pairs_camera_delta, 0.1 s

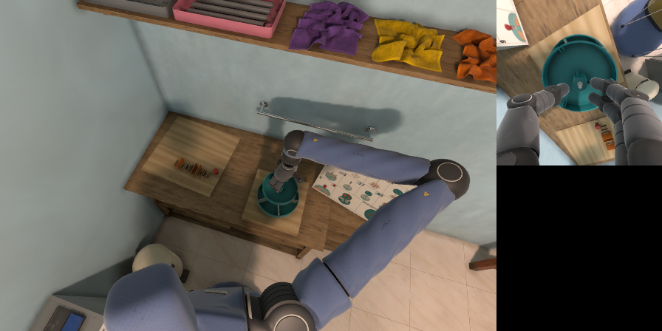R 158 79 1211, -3 46 89, -75 58 -33, 35, tips 0 -30 176, 15 28 178, -15 28 178. Base. Camera 1371, 0 -48 -88

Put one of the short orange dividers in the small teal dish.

position x=-5 y=-3 z=+1 rotation rx=-0.1 ry=+0.4 rz=+0.9 grip=-4 thumb thumb_x=+0 thumb_y=+4 thumb_z=+0 index index_x=+0 index_y=-5 index_z=+0 middle middle_x=+0 middle_y=-5 middle_z=+0 | base forward=+0 left=+0 turn_left=+0.0
